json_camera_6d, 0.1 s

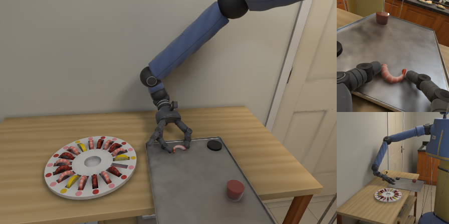R 41 127 875, 31 79 -52, -88 4 -47, 91, tips 0 -33 176, 15 124 157, -15 37 178. Base. Camera 567, 3 -87 -49
{"arm": {"position": [0.041, 0.127, 0.875], "rotation": [0.347, -0.609, -0.713, -0.884, 0.041, -0.465], "gripper": 0.091, "thumb": [0.000, -0.033, 0.176], "index": [0.015, 0.124, 0.157], "middle": [-0.015, 0.037, 0.178]}, "base": [0.000, 0.000, 0.000]}

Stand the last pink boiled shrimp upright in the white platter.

{"arm": {"position": [0.041, 0.127, 0.876], "rotation": [0.346, -0.610, -0.713, -0.884, 0.042, -0.465], "gripper": 0.073, "thumb": [0.000, -0.028, 0.176], "index": [0.015, 0.127, 0.156], "middle": [-0.015, 0.031, 0.178]}, "base": [0.000, 0.000, 0.000]}
